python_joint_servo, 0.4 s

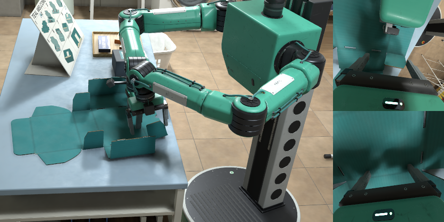R joints 83 24 -89 97 -97 89 -98, 572 -45 15, 0 0 -100, -16 -99 0, 110. L joints 89 27 -90 91 97 -95 -34, 582 97 66, -16 3 -99, -98 15 16, 110. Torso joints 578. Camera 1211 1299 993, -42 -73 -54, -89 45 8
right.servo_j([1.449, 0.416, -1.553, 1.685, -1.688, 1.550, -1.716])
right.gripper.move(0.110)
left.servo_j([1.556, 0.476, -1.566, 1.596, 1.692, -1.662, -0.597])
left.gripper.move(0.110)
torso.move(0.578)

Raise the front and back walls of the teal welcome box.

right.servo_j([1.426, 0.420, -1.563, 1.676, -1.702, 1.522, -1.732])
left.servo_j([1.601, 0.470, -1.555, 1.576, 1.574, -1.581, -0.615])
torso.move(0.580)
